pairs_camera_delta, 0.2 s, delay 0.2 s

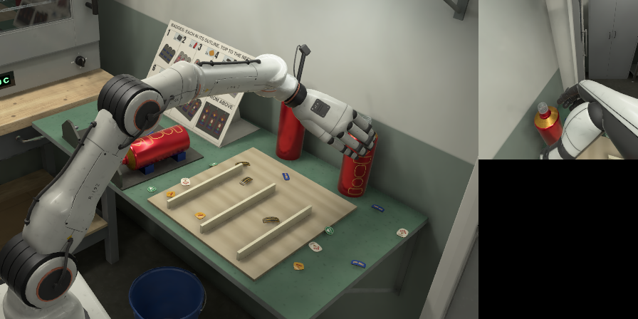R 290 -80 1507, 43 33 84, 73 42 -54, 116, tips 21 -2 177, 30 135 178, 5 135 178, -18 136 173, -38 133 153. Base. Camera 949, 7 -83 -55

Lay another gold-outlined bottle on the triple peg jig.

position x=+31 y=+27 z=+21 rotation rx=-0.5 ry=-0.6 rz=-0.1 grip=-3 thumb thumb_x=+0 thumb_y=+2 thumb_z=+0 index index_x=+0 index_y=-2 index_z=+0 middle middle_x=+0 middle_y=-3 middle_z=+0 ring ring_x=+0 ring_y=-3 ring_z=+0 little little_x=-1 little_y=-3 little_z=+1 | base forward=+0 left=+0 turn_left=+0.0
